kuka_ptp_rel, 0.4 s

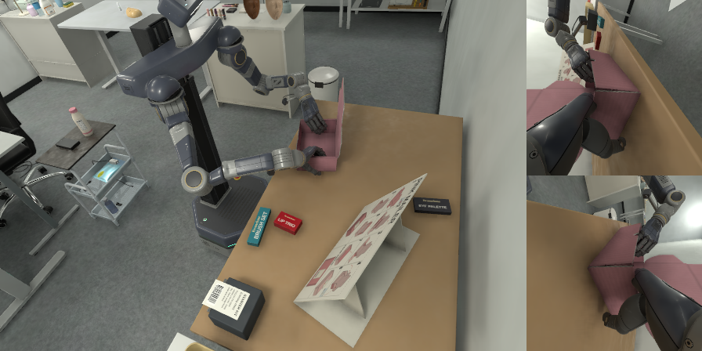R joints 36 62 -77 74 99 -55 -104, 580 -48 805, 57 26 -78, -38 92 3, 37, tips 15 21 124, 21 73 125, 4 73 125, -13 74 122, -27 76 110. L joints 76 35 -82 111 53 -60 -68, 496 188 804, 61 13 -78, -27 96 -5, 38, tips 15 -21 124, 21 -73 125, 4 -73 125, -12 -74 122, -27 -76 110. Torso joints 468. Base. Camera 906 -851 1694, -41 55 -72, 87 48 -13

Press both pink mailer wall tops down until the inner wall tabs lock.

R: PTP_REL {A1 -1.29, A2 2.27, A3 0.58, A4 -0.49, A5 0.62, A6 -2.30, A7 3.44}
R: GRIP(43.2)
R: SET_thumb({thumb_x 0.0, thumb_y -1.9, thumb_z 0.0})
R: SET_index({index_x 0.0, index_y 1.6, index_z 0.0})
R: SET_middle({middle_x 0.1, middle_y 2.3, middle_z 0.0})
R: SET_ring({ring_x 0.0, ring_y 1.6, ring_z 0.0})
R: SET_little({little_x 0.0, little_y 1.6, little_z 0.0})
L: PTP_REL {A1 -3.92, A2 2.97, A3 3.57, A4 0.05, A5 1.97, A6 -3.12, A7 4.44}
L: GRIP(43.1)
L: SET_thumb({thumb_x 0.0, thumb_y 1.4, thumb_z 0.0})
L: SET_index({index_x 0.0, index_y -2.4, index_z 0.0})
L: SET_middle({middle_x 0.0, middle_y -1.6, middle_z 0.0})
L: SET_ring({ring_x 0.0, ring_y -1.5, ring_z 0.0})
L: SET_little({little_x 0.0, little_y -1.6, little_z 0.0})
